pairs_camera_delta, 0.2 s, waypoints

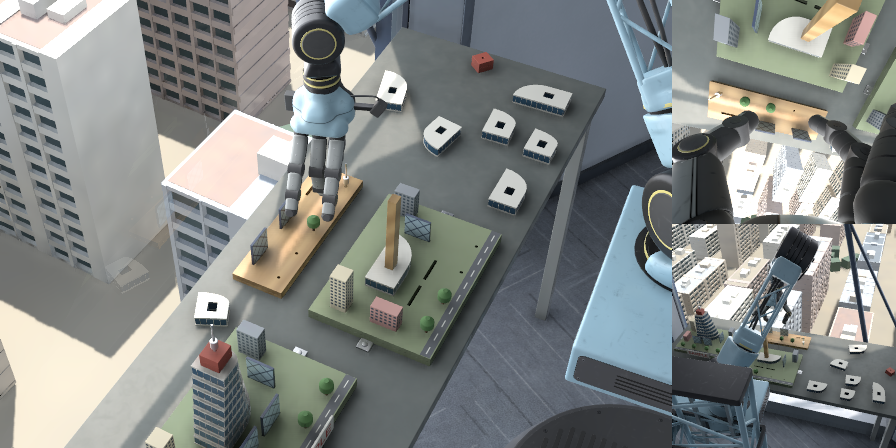R -11 -93 1844, 6 74 67, -25 66 -70, 63, tips 0 -44 176, 30 123 159, 0 42 178, -30 125 157. Base. Camera 1466, 0 -69 -72

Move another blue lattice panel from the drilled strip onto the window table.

position x=-45 y=+15 z=+65 rotation rx=+1.5 ry=+3.5 rz=+7.1 grip=+1 thumb thumb_x=+0 thumb_y=-1 thumb_z=+0 index index_x=+0 index_y=+2 index_z=-2 middle middle_x=+0 middle_y=+0 middle_z=+0 ring ring_x=+0 ring_y=+0 ring_z=+0 | base forward=+0 left=+0 turn_left=+0.0
